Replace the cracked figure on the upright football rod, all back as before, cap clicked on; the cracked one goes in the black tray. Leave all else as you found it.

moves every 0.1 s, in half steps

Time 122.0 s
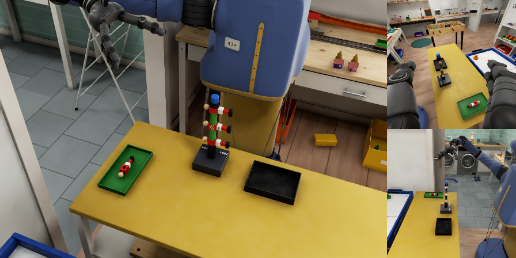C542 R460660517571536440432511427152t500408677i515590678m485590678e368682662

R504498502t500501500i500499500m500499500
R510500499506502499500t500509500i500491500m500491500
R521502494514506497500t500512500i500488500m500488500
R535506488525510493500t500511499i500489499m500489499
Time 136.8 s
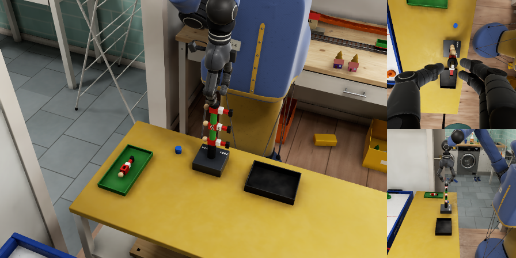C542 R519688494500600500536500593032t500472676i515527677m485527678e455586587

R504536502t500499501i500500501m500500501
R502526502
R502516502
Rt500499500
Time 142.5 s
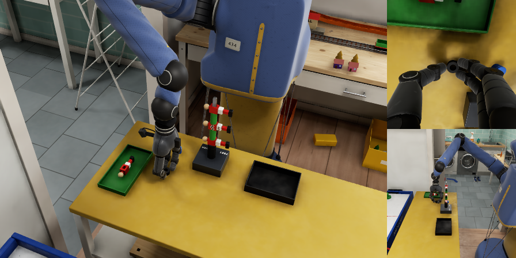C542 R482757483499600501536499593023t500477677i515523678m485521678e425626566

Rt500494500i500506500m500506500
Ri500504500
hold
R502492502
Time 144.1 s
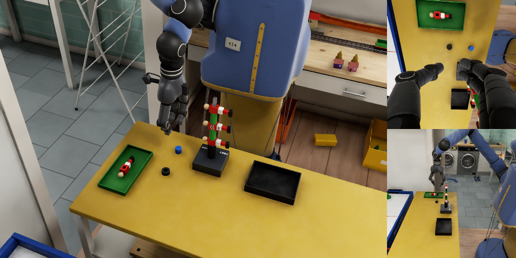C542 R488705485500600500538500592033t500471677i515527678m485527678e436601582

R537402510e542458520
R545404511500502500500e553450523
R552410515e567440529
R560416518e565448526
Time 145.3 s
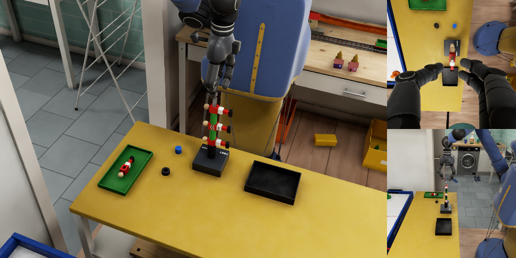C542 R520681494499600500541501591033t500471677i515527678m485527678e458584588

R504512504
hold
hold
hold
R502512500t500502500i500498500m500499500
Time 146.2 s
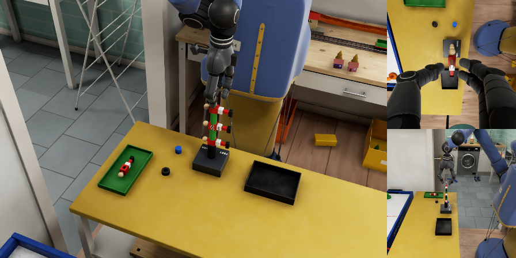C542 R520691494499600500541500591030t500473677i515526678m485526678e454589584

R504540502e482522480
R504530502e486518485
R502520502e491512489
R502508502
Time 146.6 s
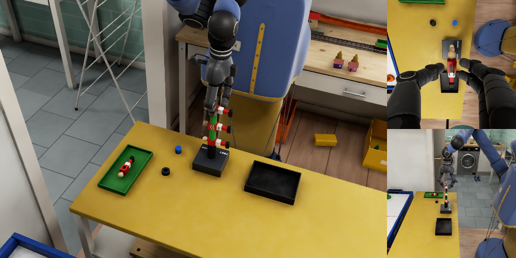C542 R520698494500600500541500591030t500473677i515526678m485526678e451592581

hold
hold
Rt500505500i500495500m500495500
Rt500506500i500494500
Rt500506500i500494500m500495500
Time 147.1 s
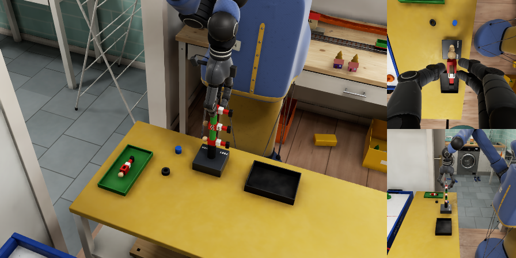C542 R520699494500600500541500591023t500477677i515522678m485523678e451592581

Rt500502500i500499500m500498500
Rt500506498i500495499m500495499
Rt500502500i500498500m500497500
Rt500504499i500496499m500497499
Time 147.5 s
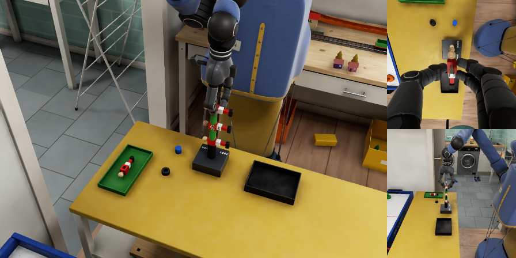C542 R520699494500600500541500591016t500480676i515519678m485519678e451592581

Rt500508497i500493498m500494498
Rt500510496i500492497m500493497
Rt500508497i500494498m500495498
Ri500493498
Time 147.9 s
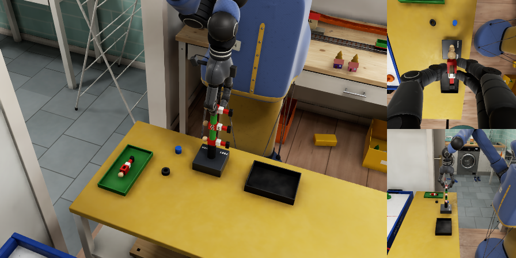C542 R520699494500600500541500591014t500481676i515518678m485518678e451592581

Ri500494498
Rt500507498
R504496502
R504482502
R502468502t500506498
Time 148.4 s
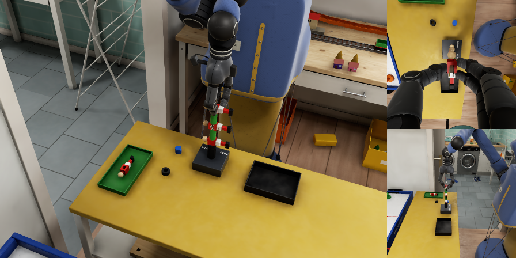C542 R520697494500600500541500591015t500481676i515518678m485518678e452591582

R502458502m500496499
R504456502i500495498
R504454502t500505498m500497499
R504454500
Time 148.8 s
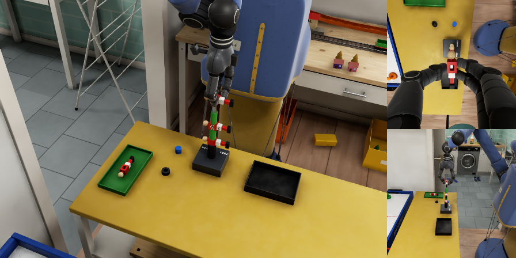C542 R520688494500600500541501591015t500481676i515518678m485519678e454588585

R502458502502500500500e518484514
R502466502e515486512
R502480502500500500500
hold
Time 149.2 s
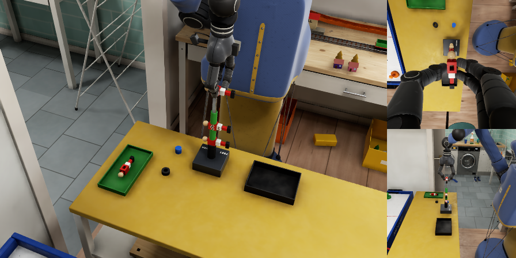C542 R520681495500600500541500591015t500481676i515518678m485519678e457585588

R502498500t500506498m500496499
hold
R504494502
R502482498
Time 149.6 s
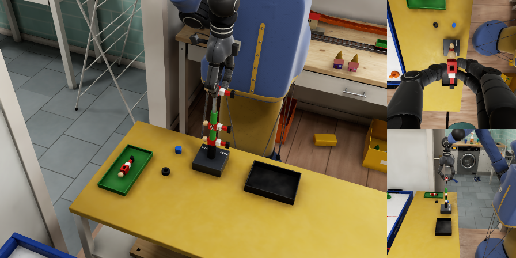C542 R520681494500600500541500591015t500481676i515518678m485519678e457585588

R497472492
R485474475
R473486456
R462512440
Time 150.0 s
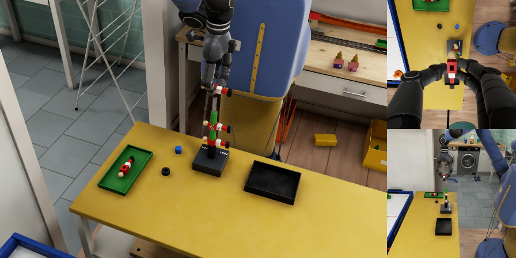C542 R517677489500600500541500591015t500481676i515518678m485519678e460584587

R457538432e504526457
R457560434e493534452
R462572444e483542449
R469582453498500500500e475548450
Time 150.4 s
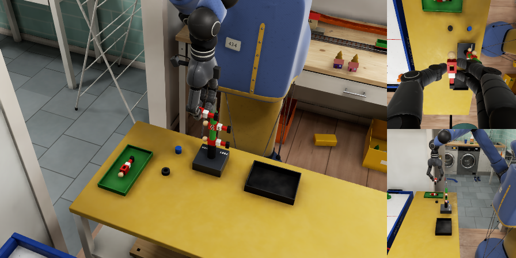C542 R507689474500600501541499591015t500481676i515518678m485519678e460591577

R474588460e473552453
R478594466e471554453
R481598472e469556453
R486600477e469556457
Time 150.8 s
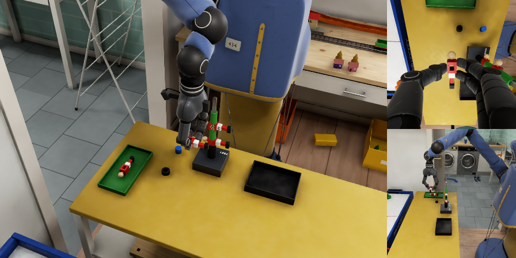C542 R501710466501600501541499591015t500481676i515518678m485519678e455602567

R490602483500500498500e472558459
R495600486e474558460
R495602490e474558460
R497598494e476556464
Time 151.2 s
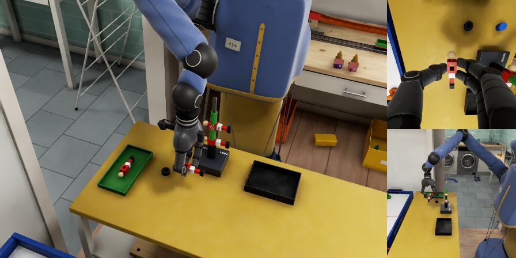C542 R499733462502600501541498591015t500481676i515518678m485519678e450614558

R498590498
R500572500498498500500
R500554500
R502536502
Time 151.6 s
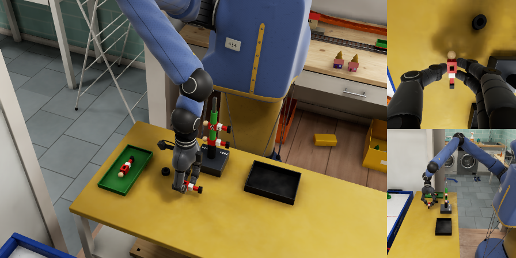C542 R498751462502600501540498592015t500481676i515518678m485519678e446623552

R502526502t500504499i500496499m500497499
R502522502t500501500i500499500m500499500
R502518502t500499500i500501500m500501500
R502510500t500498500i500502500m500502500
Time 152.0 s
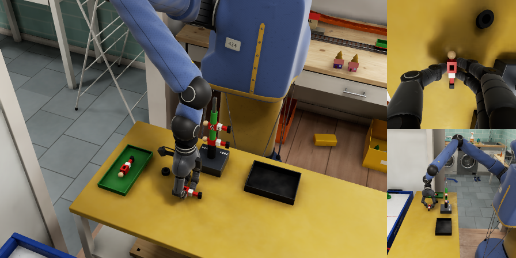C542 R498756462502600501540499592017t500480677i515519678m485519678e445626551

Rt500497500i500503500m500504500
Rt500496500i500504500m500505500
Rt500495500i500505500m500505500
hold
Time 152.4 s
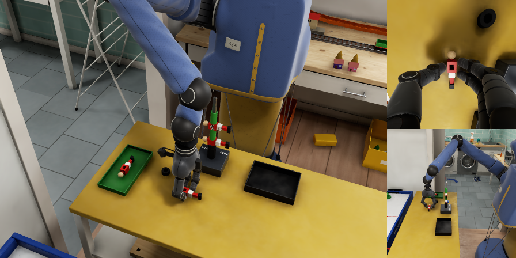C542 R498757461502600500540499592025t500476677i515523678m485524678e445627550

hold
R502480502t500498500m500501500
R502462502i500501500e507482509
R504448502498502500500e505476514
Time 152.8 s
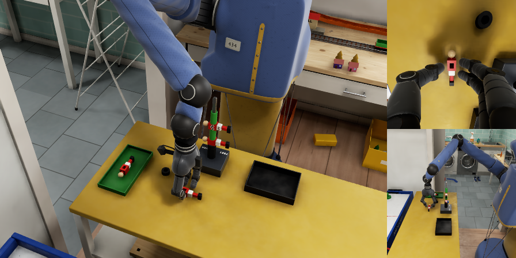C542 R498753461502600500540499592030t500473677i515525678m485526678e445624552

R504442504498506498500e500476518
R502426504496510498500
R502410504492512497500
R505402508490516497500
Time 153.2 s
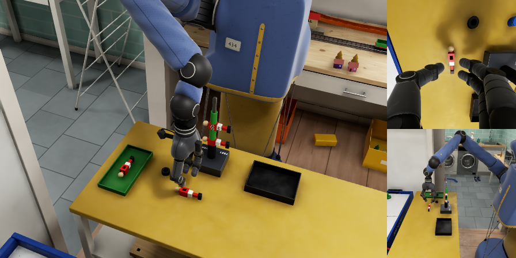C542 R499737462503600496546502589031t500472677i515526678m485526678e444617559

R505398510489520495500
R507398511489520493500e479466550
R506400516487522493500e477464555
R508400521487524493500
